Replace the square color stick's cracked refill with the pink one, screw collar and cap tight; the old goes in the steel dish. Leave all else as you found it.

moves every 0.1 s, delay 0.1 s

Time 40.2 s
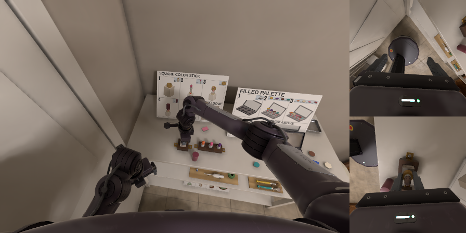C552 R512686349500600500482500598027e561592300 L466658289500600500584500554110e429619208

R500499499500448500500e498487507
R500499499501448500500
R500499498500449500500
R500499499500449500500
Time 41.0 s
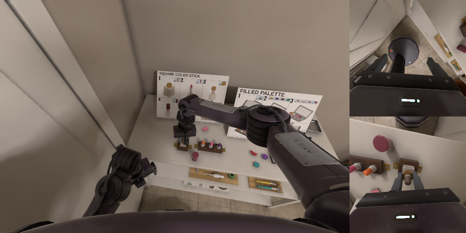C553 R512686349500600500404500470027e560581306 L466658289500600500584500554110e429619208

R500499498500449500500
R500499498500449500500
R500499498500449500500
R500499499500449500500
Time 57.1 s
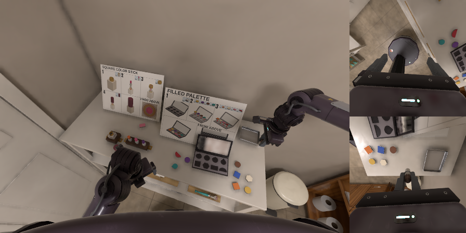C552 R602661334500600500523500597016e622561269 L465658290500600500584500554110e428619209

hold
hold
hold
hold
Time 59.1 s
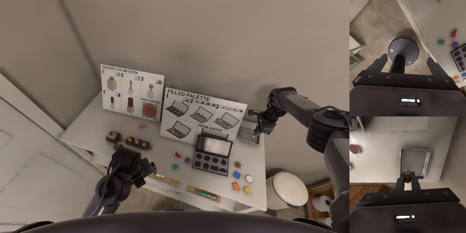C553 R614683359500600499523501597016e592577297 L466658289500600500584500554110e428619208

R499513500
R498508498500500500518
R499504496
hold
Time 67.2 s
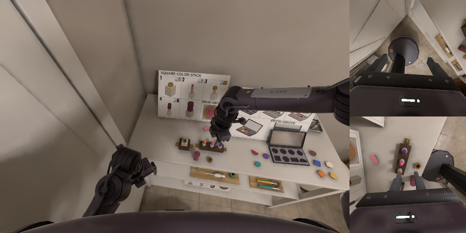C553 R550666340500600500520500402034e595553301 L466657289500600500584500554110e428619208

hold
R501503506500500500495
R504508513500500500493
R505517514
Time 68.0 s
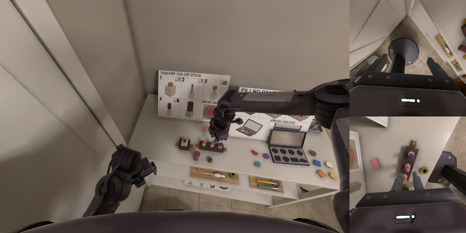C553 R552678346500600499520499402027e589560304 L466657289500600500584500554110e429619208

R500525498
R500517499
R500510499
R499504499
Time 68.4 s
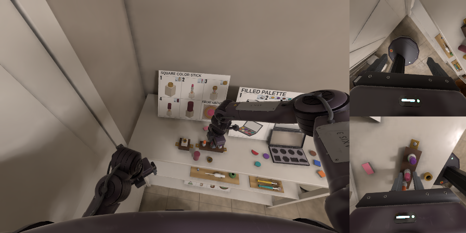C552 R552690346501600499520499402027e585568304 L466657289500600500584500554110e429619209

hold
R500499499
R500499499501500500494
hold
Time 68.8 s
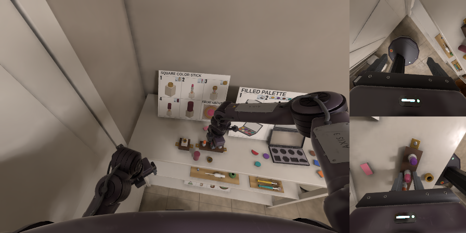C552 R552691346500600500520500402027e585569304 L466657289500600500584500554110e429619209

R500499499500500500500
hold
R500499499500500500494
hold
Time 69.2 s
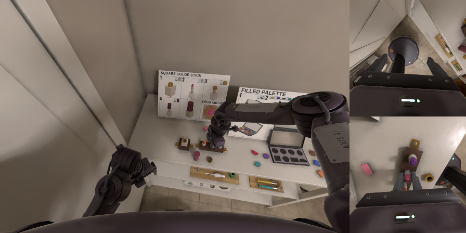C552 R552691346500600500520500402016e585569304 L466657289500600500584500554110e429619209

R500499499500500500494
hold
R499499499500500500494
hold
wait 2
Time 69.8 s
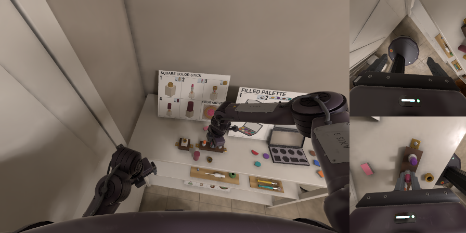C552 R552691346500600500520500402016e585569304 L466657289500600500584500554110e429619209

R500491499
R501482499
R501476499
R500472499
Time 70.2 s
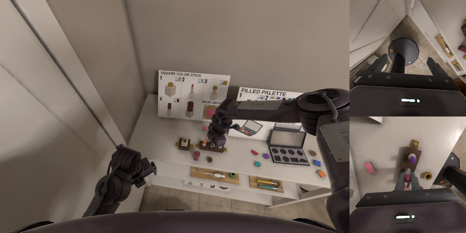C553 R552686346500600500520500402016e587566304 L466657289500600500584500554110e429619208

R500470499
R498471499
R487475500
R475480501
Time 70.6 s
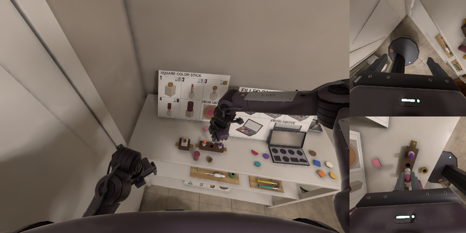C552 R550672347500600500520500402016e590557304 L466657289500600500584500554110e428619209

R461488503
R451496504
R448499504
R449500503
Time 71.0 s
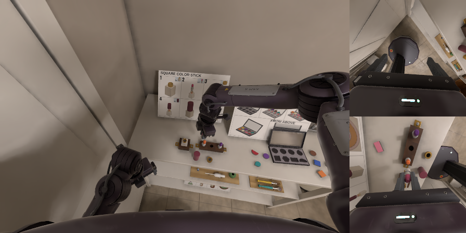C552 R533670348500600500520500402016e582558307 L466657289500600500584500554110e429619209

R454502503
R462505502
R477510501
R491513500
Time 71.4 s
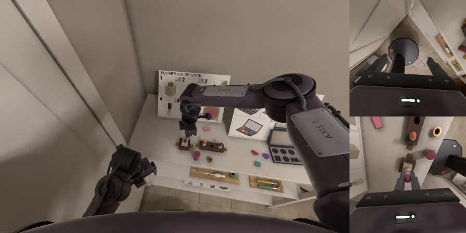C553 R515671350501600500520500402016e566562311 L467657289500600500584500554110e429619208

R499509499
hold
R501499499
hold
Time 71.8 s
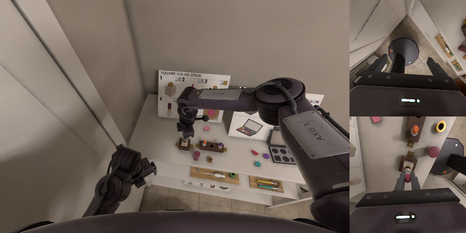C553 R514675350500600500520500402016e562564311 L466657289500600500584500554110e429619208

R500499499
hold
hold
R502500499
hold
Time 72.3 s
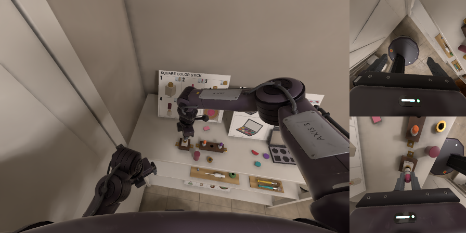C553 R514675350500600500520500402016e562564311 L466657289500600500584500554110e429619208

R501499499
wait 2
R500500499
R499502499
R499504498
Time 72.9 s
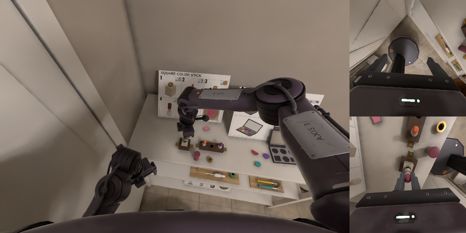C553 R514675350500600500520500402016e562565311 L466657289500600500584500554110e429619208

R500505498
R500505499
R500505499
R501505499
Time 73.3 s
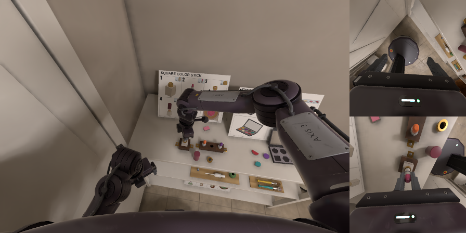C553 R514678350500600500520500402016e560566310 L466657289500600500584500554110e429619208

R501505499
R500504499
R500504499
R500504499
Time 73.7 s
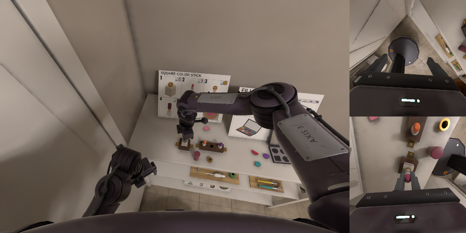C553 R514680350500600500520500402016e560568310 L466657289500600500584500554110e429619208

R500505498
R501505498
R501505499
R500503499
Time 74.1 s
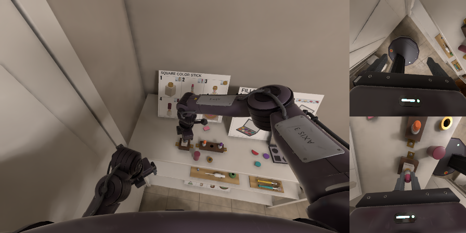C553 R514682350500600500520500402016e559569310 L466657289500600500584500554110e429619208

R500501499
hold
hold
R501500499500500500518
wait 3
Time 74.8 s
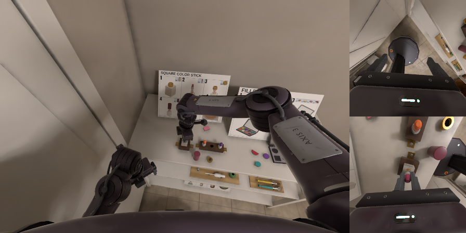C552 R514683350500600500520500402016e558570310 L466657289500600500584500554110e429619209

hold
hold
R500498498
R500491498
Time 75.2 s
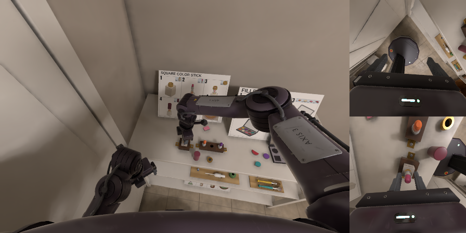C553 R514684350500600500520500402034e558570310 L466657289500600500584500554110e429619208

R500484499
R501476499
R502471498
R509472493
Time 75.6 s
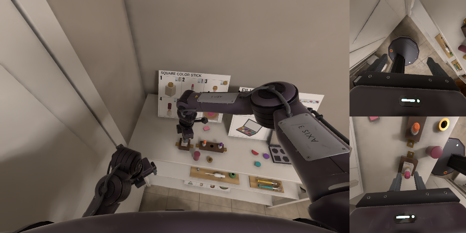C553 R514677350500600500520500402034e561566310 L466657289500600500584500554110e429619208

R519478487500500500503
R529488481
R536496476500500500504
R539501473
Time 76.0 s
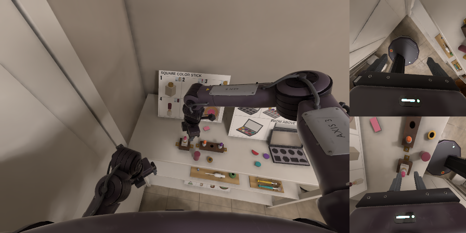C553 R521668345500600500520500402034e573559310 L467657289501600500584500554110e429619208

R539503473
R537509475
R534517477
R527527481
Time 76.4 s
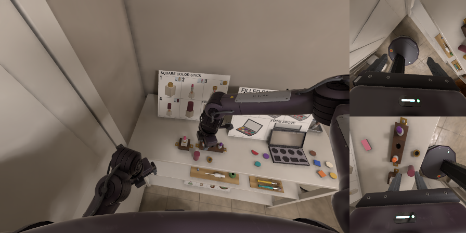C552 R540671333500600501520500402038e593558302 L466657289500600500584500554110e429619209

R520534486500500500503
R511535491e497516499
R505531495
R500522498
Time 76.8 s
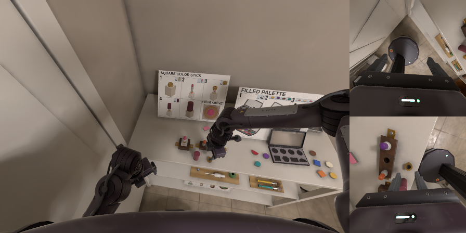C552 R547686328500600500520500402038e593565301 L466657290500600500584500554110e429619209

R499513499e496513499
R500506499
hold
hold
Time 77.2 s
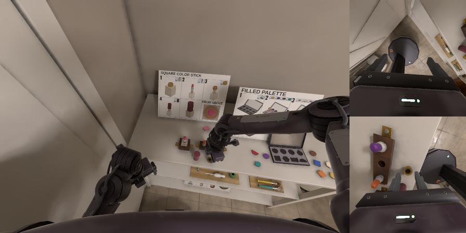C552 R548691328500600500520500402038e593569300 L466657289500600500584500554110e429619209

hold
hold
hold
hold
R500505499
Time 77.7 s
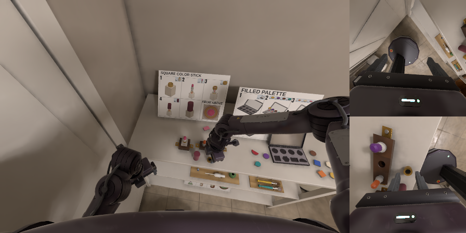C552 R548691328500600500520500402041e593569300 L466657289500600500584500554110e429619209

R500511499
R500515498
R499514499
R499511499
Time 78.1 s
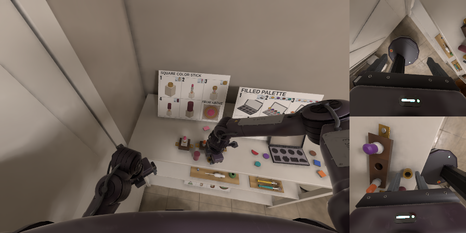C552 R548697328500600500520500402041e590572301 L466657289500600500584500554110e429619209

R500507499
R500503499
hold
hold
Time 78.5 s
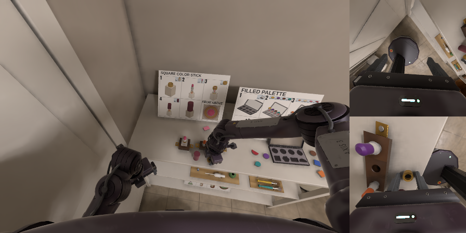C552 R548699328500600500520500402041e589574301 L466657289500600500584500554110e429619209

R500499499500500500460
hold
hold
hold
hold
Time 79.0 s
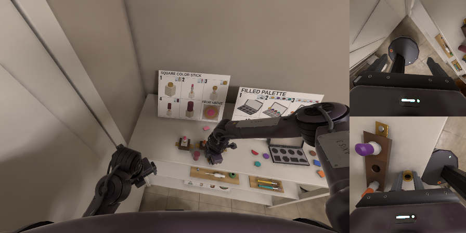C552 R548699328500600500520500402028e589574300 L466657289500600500584500554110e429619209

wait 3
R499493499
R499484499
R500475499
R500468499
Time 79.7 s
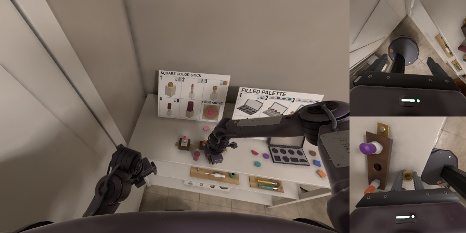C552 R548696328500600500520500402027e591572300 L466657289500600500584500554110e429619209

R500464499
R499463499
R496463501499499500500
R490463505499498500500
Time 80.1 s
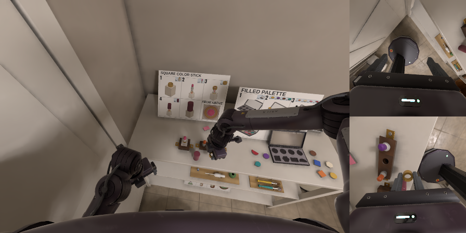C552 R547679328500600500520500402027e597561299 L466657289500600500584500554110e429619209

R479470513500497500500
R466479521500495500500
R460489526500494499500
R457496527500494500500
